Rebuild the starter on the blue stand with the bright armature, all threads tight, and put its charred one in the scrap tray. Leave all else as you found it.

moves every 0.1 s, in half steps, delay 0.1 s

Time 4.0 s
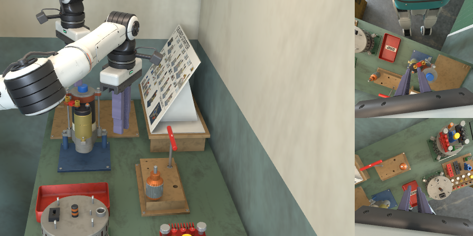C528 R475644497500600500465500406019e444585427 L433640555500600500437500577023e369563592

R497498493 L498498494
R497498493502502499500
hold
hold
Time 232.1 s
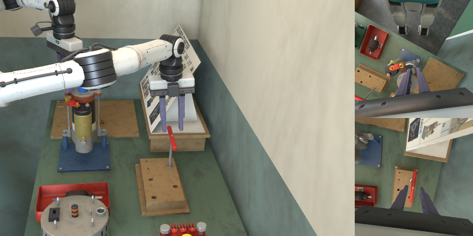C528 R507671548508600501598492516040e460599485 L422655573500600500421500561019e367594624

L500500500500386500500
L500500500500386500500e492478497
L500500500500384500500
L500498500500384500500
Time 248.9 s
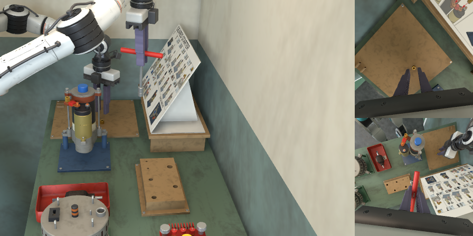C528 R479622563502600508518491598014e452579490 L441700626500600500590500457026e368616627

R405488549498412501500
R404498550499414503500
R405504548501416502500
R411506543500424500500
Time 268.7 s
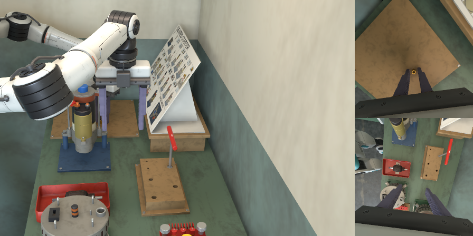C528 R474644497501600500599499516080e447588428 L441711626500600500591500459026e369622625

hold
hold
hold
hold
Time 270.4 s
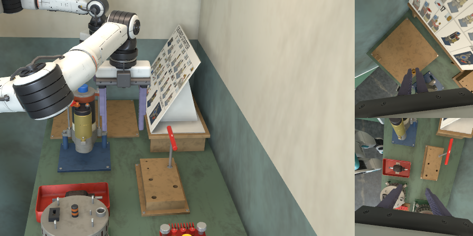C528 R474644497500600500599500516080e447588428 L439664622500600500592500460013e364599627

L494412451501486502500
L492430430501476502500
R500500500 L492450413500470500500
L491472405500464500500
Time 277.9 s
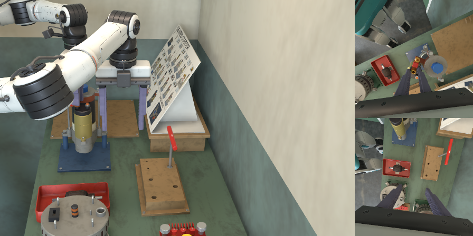C528 R474644497500600500599500516080e447588428 L434657556500600500501500600023e382603609

L500500500500384500500
L500498500500384500500
L500498500500384500500
L500500500500384500500
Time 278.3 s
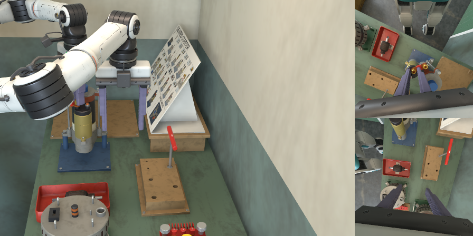C528 R474644497500600500599500516080e447588428 L434656556500600500424500565023e382601609

L499502498500386500500
L500500500500386500500
L500500500500384500500
L500500500500384500500e494480500
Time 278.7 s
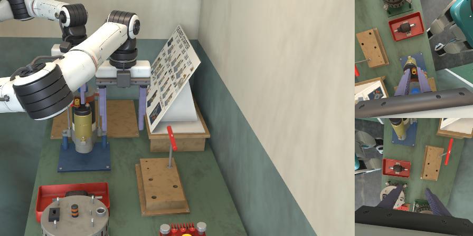C528 R474644497500600500599500516080e447588428 L434657556500600500401500484023e381599609

L500500500500384500500
L500498500500384500500
L500500500499386498500
L500500500500386500500
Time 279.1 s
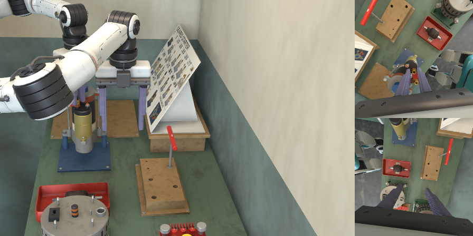C528 R474644497500600500599500516080e447588428 L434656556500600500449500414023e381595608

L500500500500384500500
L500500500500384500500
L498500501500386500500
L500500500500386500500
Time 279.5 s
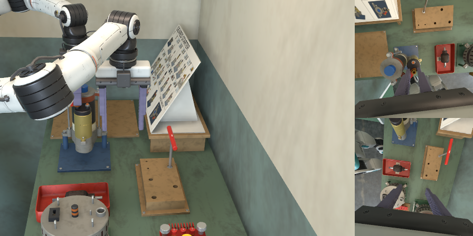C528 R474644497500600500599500516080e447588428 L433657556500600500533500406023e380592608

L500500500500384500500
L500500500500384500500
L500500500500386500500
L500500500500394500477
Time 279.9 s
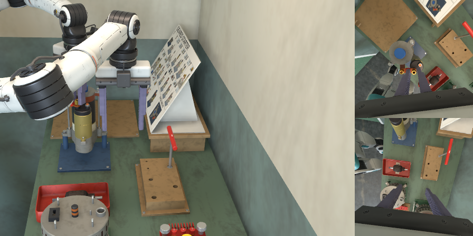C528 R474644497500600500599500516080e447588428 L433657556500600500594500465023e379588607

L500500500501434502500
L500500500501476502500
hold
hold
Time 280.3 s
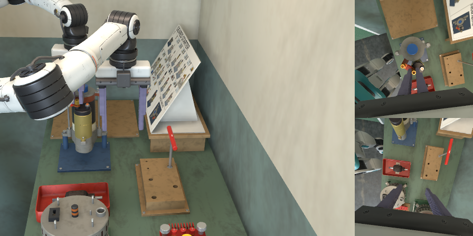C528 R474644497500600500599500516080e447588428 L433657556499600500600501505013e378585606

hold
L500500500500508500500
L500500500500546500500
L500500500500586500500
L500500500500604500500
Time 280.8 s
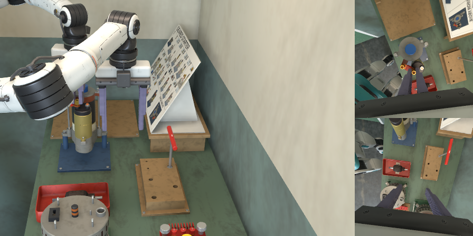C528 R474644497500600500599500516080e447588428 L433657556500600500600500490013e378586606

L500500500500608500500
L500500500500608500500
L500500500498608501500
L500500500498608501500
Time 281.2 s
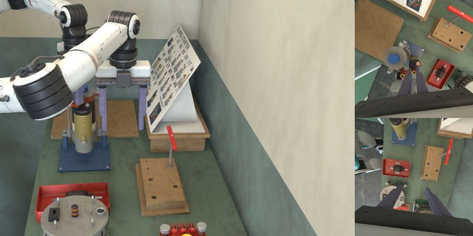C528 R474644497500600500599500516080e447588428 L434657556500600501562501422013e380590608

L500500500500608500500
L498500501500608500500
L498500501500610500500
L498500501498610501500e503508501
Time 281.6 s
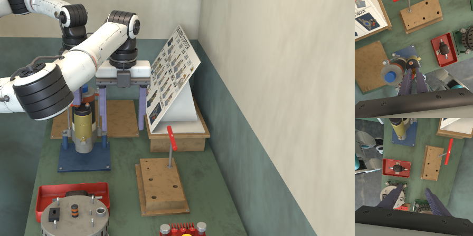C528 R474644497500600500599500516080e447588428 L434657556500600500485500401013e380594608

L499500503500608500500
L499500503500608500500
L499500503500608500500
L501500502500608500500
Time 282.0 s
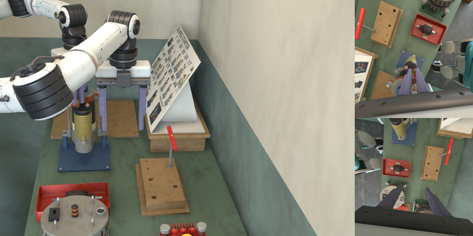C528 R474644497500600500599500516080e447588428 L434657555500600500417500444013e381597609

L501500502500608500500
L501500502500608500500
L501500502500608500500
L501500504500608500500
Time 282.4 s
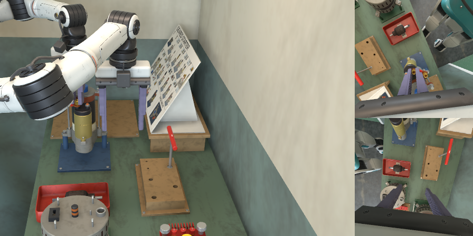C528 R474644497500600500599500516080e447588428 L433657555500600500403500522013e381599609

L501500504500608500500
L501500502500608500500
L503500501500608500500
L503500501500608500500
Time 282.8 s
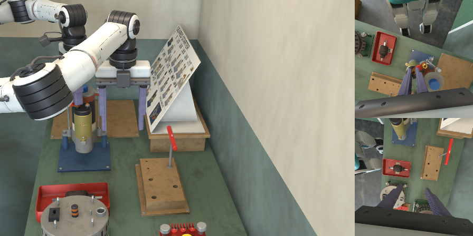C528 R474644497500600500599500516080e447588428 L433657556500600500450500587013e382602609

L503500501500608500500
L503500501500608500500
L503500501500602500500
L503500501500564500500
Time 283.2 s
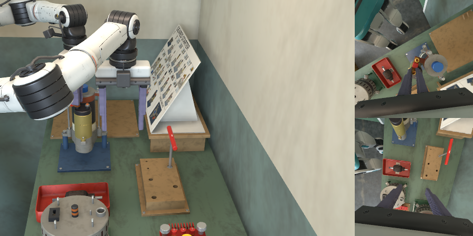C528 R474644497500600500599500516080e447588428 L433657556500600500529500596013e382604609

L503500501500522500500
hold
hold
L502498499500498500510
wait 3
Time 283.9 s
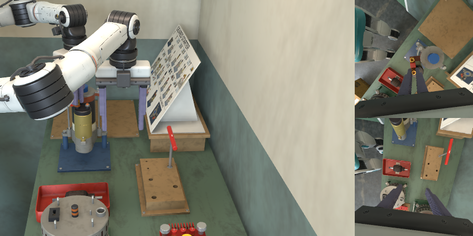C528 R474644497500600500599500516080e447588428 L433657556500600500555500584013e382604609

hold
hold
hold
L500500500500500500500
L500500500500474500500
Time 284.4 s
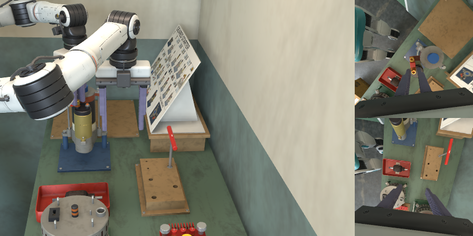C528 R474644497500600500599500516080e447588428 L433657556500600500555500584023e382604609

L500500500500428500500
L500500500500396500500
L500500500500386500500
L500500500500384500500
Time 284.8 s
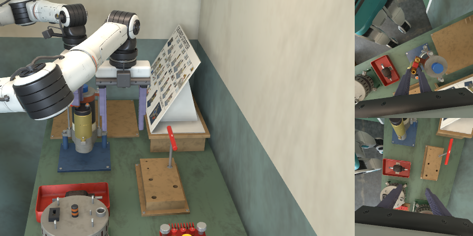C528 R474644497500600500599500516080e447588428 L433657556500600500501500600023e382603609

L500500500500384500500
L500500500500384500500
L500500500500386500500
L500500500500386500500
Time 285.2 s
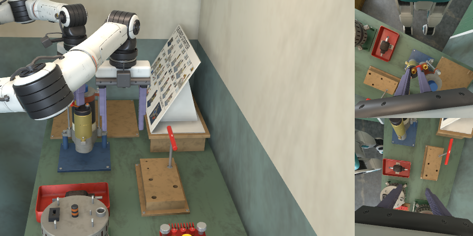C528 R474644497500600500599500516080e447588428 L434657556500600500424500565023e382601609

L500500500500384500500
L500500500500384500500e493480503
L500500500499384498500
L500500500500386500500
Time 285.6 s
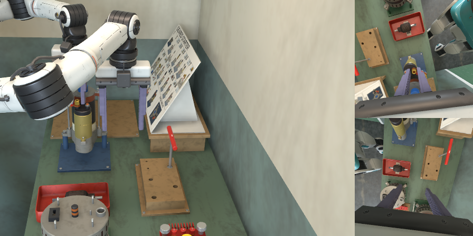C528 R474644497500600500599500516080e447588428 L434657556500600500401500483023e381598609

L500498500500386500500
L500500500500384500500
L500500500500384500500
L500500500500386500500
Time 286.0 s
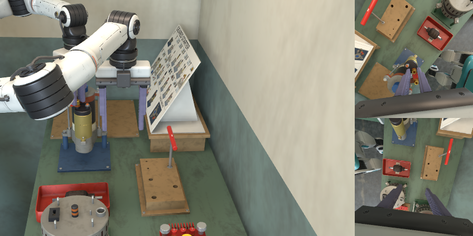C528 R474644497500600500599500516080e447588428 L434657556500600500450500414023e381595609

L499500498500386500500
L500498500500384500500
L500498500500384500500
L500500500500384500500
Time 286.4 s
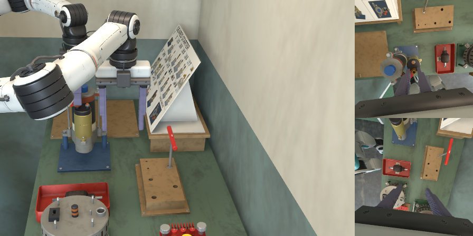C528 R474644497500600500599500516080e447588428 L433656556500600500534500406023e380592608

L500500500502386499500
L500500500502386499500
L500500500500384500500
L500500500500410500477
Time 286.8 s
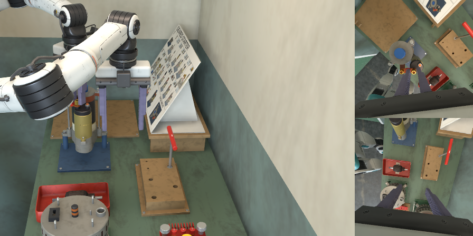C528 R474644497500600500599500516080e447588428 L434657556500600500594500465023e379588607

L500500500500458500500
L500500500500490500500
hold
hold
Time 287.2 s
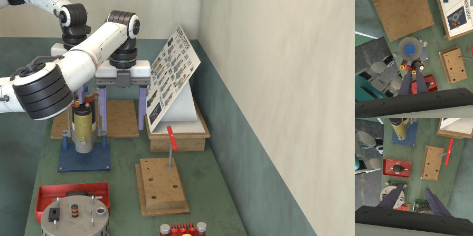C528 R474644497500600500599500516080e447588428 L433656556500600500600500495013e378586607

hold
L500500500500526500500
L500500500500572500500
L500500500500604500500
L500500500500614500500
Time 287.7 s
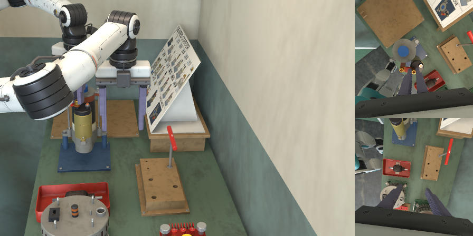C528 R474644497500600500599500516080e447588428 L433657556500600500592500460013e379587607

L500500500500616500500
L500500500500616500500
L500500500500614500500
L500500500500614500500
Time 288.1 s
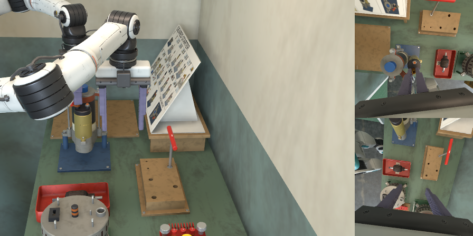C528 R474644497500600500599500516080e447588428 L433657556500600500528500404013e380592608

L501500502500616500500
L501500502500616500500
L501500502500614500500
L501500502500614500500
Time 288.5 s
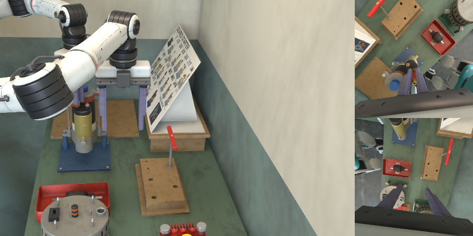C528 R474644497500600500599500516080e447588428 L433657556500600500445500417013e381596609

L501500502500616500500
L501500502500616500500
L501500502500616500500
L501500502500616500500
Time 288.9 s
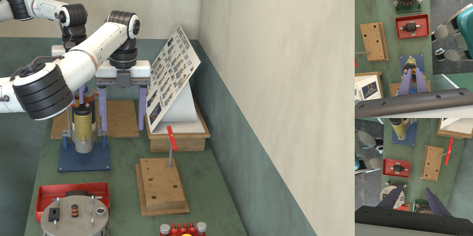C528 R474644497500600500599500516080e447588428 L433657556500600500401500489013e381599609

L501500502500614500500
L501500502500614500500
L501500502500616500500
L501500502500616500500
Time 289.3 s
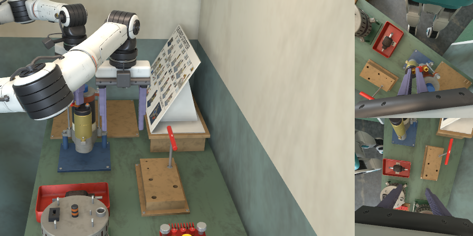C528 R474644497500600500599500516080e447588428 L433657556500600500427500569013e382602609

L501500502500614500500
L501500502500614500500
L503500501500616500500
L503500501500616500500
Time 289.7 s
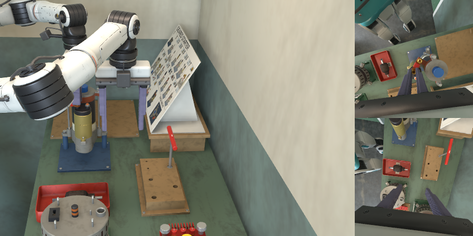C528 R474644497500600500599500516080e447588428 L433657556500600500506500600013e382604609

L503500501500590500500
L503500501500542500500
hold
hold
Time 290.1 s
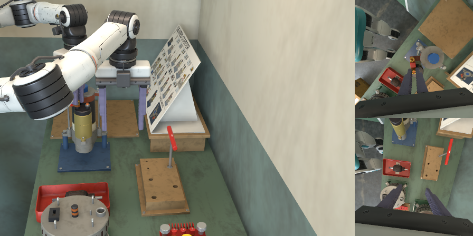C528 R474644497500600500599500516080e447588428 L433657556500600500555500584013e383605609

L503500501500500500510
hold
hold
hold
L500500500500490500500
